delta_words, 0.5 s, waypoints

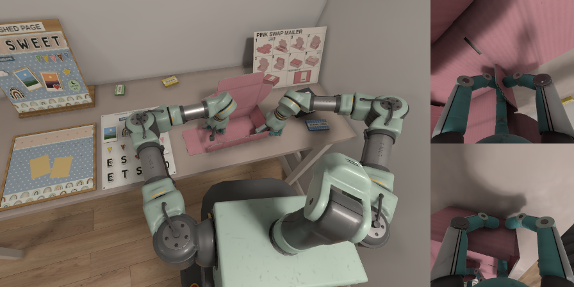R 289 800 573, -12 98 15, -6 15 -99, 27, tips 0 -15 134, 13 7 133, -31 18 132. L 50 794 574, -7 96 28, -96 1 -27, 0, tips 0 9 131, 4 -6 132, -6 -6 132. Base. Camera 822, 6 85 52, 100 -7 0

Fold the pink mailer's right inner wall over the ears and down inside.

R right 1 down 3 near 1 cw 8 close 27t500510489i481489483m528484484 L left 3 down 11 near 2 tipnear 1 open 10t500484489i482514480m520514479 B500500500
